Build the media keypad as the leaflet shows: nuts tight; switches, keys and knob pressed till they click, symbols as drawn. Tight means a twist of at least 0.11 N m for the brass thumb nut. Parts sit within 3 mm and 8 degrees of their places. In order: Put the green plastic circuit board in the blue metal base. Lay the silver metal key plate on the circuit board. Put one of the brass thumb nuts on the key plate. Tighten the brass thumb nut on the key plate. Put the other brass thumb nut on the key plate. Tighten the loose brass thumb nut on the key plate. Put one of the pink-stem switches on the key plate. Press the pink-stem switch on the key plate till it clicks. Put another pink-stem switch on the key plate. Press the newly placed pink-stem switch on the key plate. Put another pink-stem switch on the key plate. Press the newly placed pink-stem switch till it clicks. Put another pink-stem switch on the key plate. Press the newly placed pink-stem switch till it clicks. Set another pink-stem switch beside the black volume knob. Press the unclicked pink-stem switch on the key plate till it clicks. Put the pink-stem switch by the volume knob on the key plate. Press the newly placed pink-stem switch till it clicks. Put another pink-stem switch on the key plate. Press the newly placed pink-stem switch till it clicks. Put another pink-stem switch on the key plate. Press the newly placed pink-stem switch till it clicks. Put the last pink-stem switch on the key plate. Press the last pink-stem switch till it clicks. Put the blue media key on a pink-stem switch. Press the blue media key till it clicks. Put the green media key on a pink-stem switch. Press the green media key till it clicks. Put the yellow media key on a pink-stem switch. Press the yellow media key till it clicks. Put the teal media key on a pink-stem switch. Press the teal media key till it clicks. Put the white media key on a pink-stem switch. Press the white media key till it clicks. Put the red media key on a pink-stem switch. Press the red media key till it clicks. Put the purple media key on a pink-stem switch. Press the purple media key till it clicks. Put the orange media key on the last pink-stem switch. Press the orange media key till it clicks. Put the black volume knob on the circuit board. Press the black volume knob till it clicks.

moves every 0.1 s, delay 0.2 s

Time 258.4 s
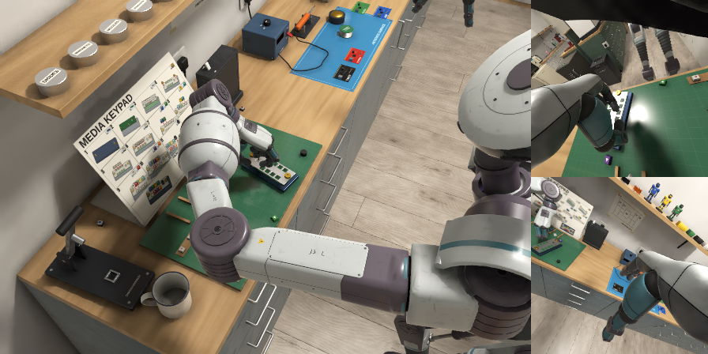C551 R625674537500600500414500551119t521486652i530630654m506630655e748655483 L498756470499600501400499507010t524463633i526420635m508446592e484699369

L506500450499512499500e493500462
L506500449499512499500e494498462
L506500449499512499500e496498463
L506501450499512499500e498500463
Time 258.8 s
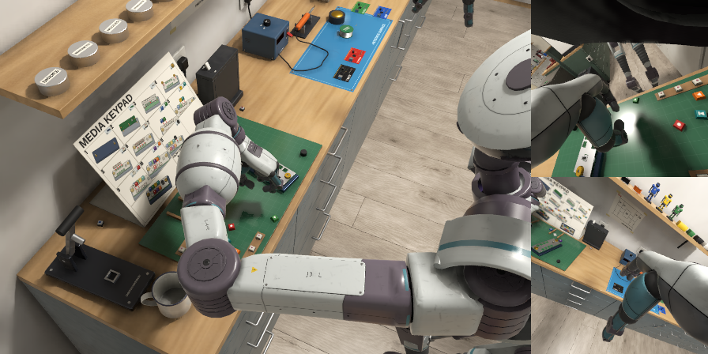C551 R625674537500600500414500551119t521486652i530630654m506630655e748655483 L501756449499600502403499525010t524463633i526420635m508446592e480699352

L505507456499511500500e499502468
L504518468499508500500e501507478
L502522481498505499500e502510488
L500519493e502509497
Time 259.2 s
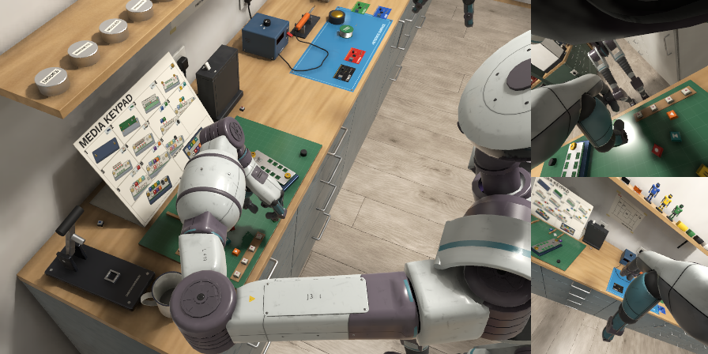C551 R625674536500600500414500551119t521486652i530630654m506630655e748655483 L503758429499600502409498541010t524463633i526420635m508446592e479699335

L500514499e501506501
hold
hold
hold
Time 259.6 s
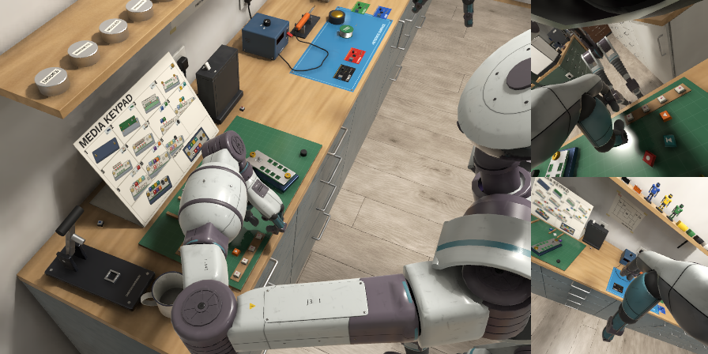C551 R624674537500600500414500552119t521486652i530630654m506630655e748655483 L503766426500600500410500544010t524463633i526420635m508446592e480702332

hold
hold
hold
hold
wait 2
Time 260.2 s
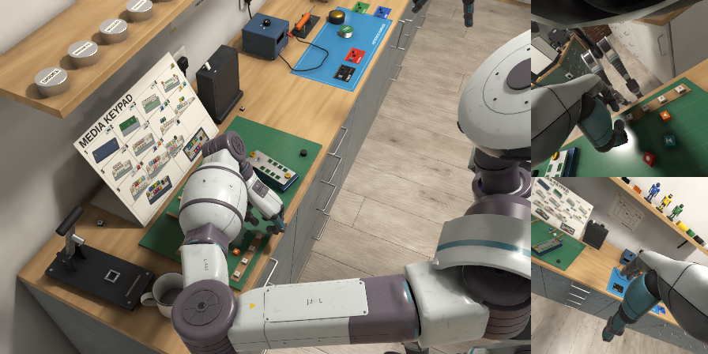C551 R625674537500600500414500552119t521486652i530630654m506630655e748655483 L503766425500600500410500544010t524463633i526420635m508446592e480702332

hold
L501500500
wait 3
L497505494500502500500
L494510489500504500500
L495513490500504500500
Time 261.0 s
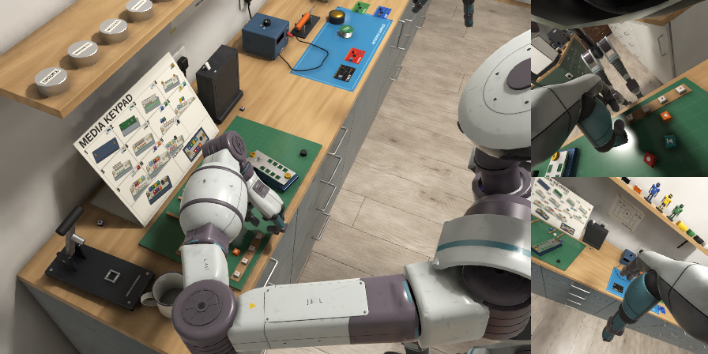C551 R625674537500600500414500552119t521486652i530630654m506630655e748655483 L504765425500600500410500544010t524463633i526420635m508446592e480703332

L497512494501503500500
L498508497
hold
hold
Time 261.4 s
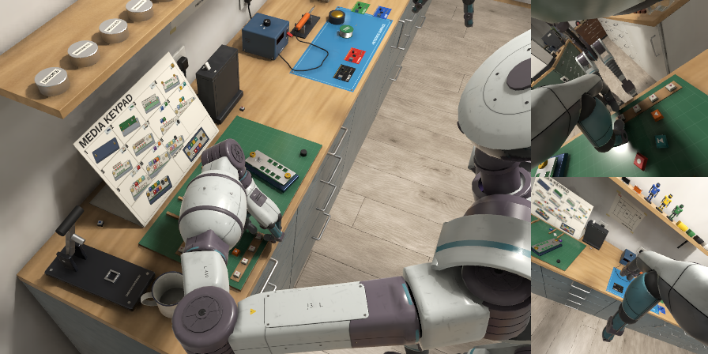C551 R625674537500600500414500552119t521486652i530630654m506630655e748655483 L502770422500600501413500548010t524463633i526420635m508446592e480705330

hold
Lt500497500i500503500
Lt500496500i500505500
hold
Lt500497500i501505500
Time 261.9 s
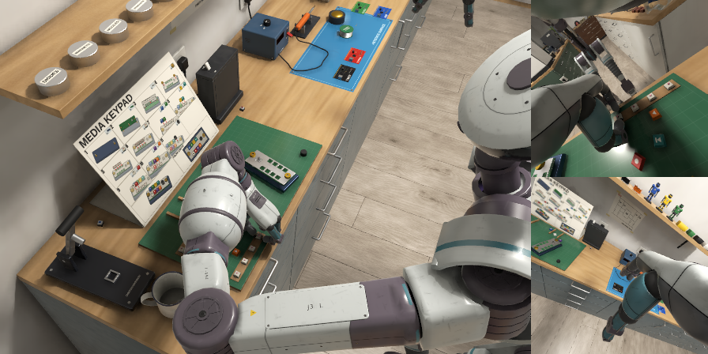C551 R625674537500600500414500552119t521486652i530630654m506630655e748655483 L502771422500600501413499549009t524463633i526420635m508446592e480705329

Li501505500
Lt500498500i501505500
Lt500502500i500505500
Lt500501500i500501500
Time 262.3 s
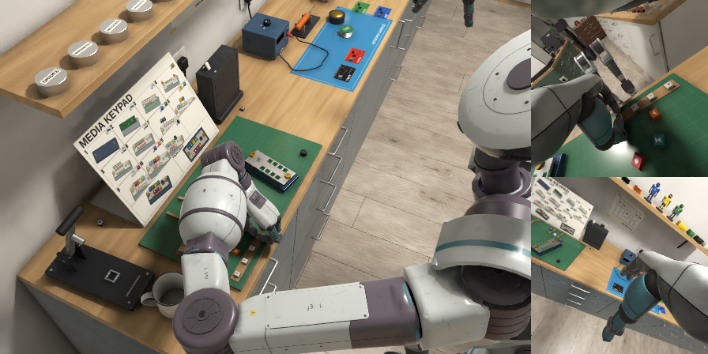C551 R625674537500600500414500552119t521486652i530630654m506630655e748655483 L501771422500600501413499549002t524459633i527426635m508446592e480705329

Lt500498498i500502498m500500498
Lt500496499i500502498m501500496
L500498500t500495498i500504498
L500493500m500500496
